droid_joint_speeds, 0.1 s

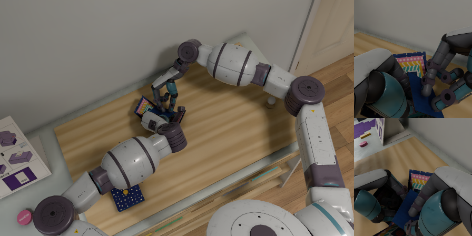R joints 120 31 -82 72 126 -74 -1, 795 -5 67, -64 27 -72, 56 80 -20, 1, tips 21 42 153, 24 73 155, 9 54 93. L joints 132 37 -102 118 43 -85 144, 779 32 38, 37 -37 -85, -70 -71 1, 0, tips 18 -50 151, 24 -75 155, 8 -55 93. Torso joints 288. Base. Camera 124 154 1342, 43 -12 -90, -44 -89 -9

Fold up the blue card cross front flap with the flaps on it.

[0.00, -0.01, 0.00, -0.02, 0.00, 0.00, -0.01, 0.95, 0.000, 0.000, 0.000, -0.005, 0.016, 0.001, 0.000, 0.000, 0.000, 0.00, 0.00, 0.00, -0.01, 0.00, 0.01, 0.00, 0.98, 0.008, 0.024, 0.005, 0.000, 0.000, 0.000, 0.000, 0.000, 0.000, 0.001, 0.000, 0.000, 0.00]
